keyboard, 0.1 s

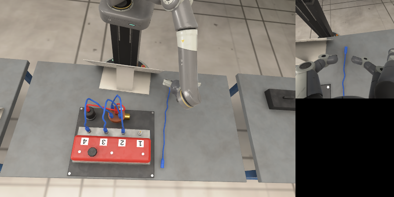R 261 878 511, 5 75 66, 98 9 -17, 37, tips 0 -31 158, 30 124 157, 0 29 160, -30 125 157. Base. Camera 1055, 10 90 42, 99 -11 0

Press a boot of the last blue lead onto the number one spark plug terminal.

> d2 f19 w10 k2 e1 l1
